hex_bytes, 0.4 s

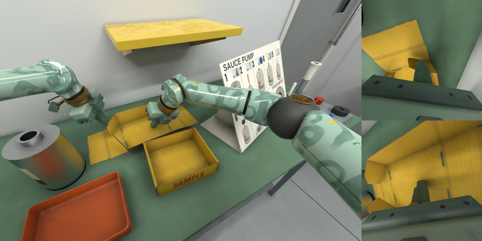R -109 395 422, -48 86 18, 81 35 47, 0. L -278 363 399, 24 95 19, -3 -19 98, 0. Base. Camera 412, 0 66 75, 100 0 0

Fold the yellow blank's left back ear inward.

800800800800800800FFF5F08AD90C78E6BEA98FF9800800800
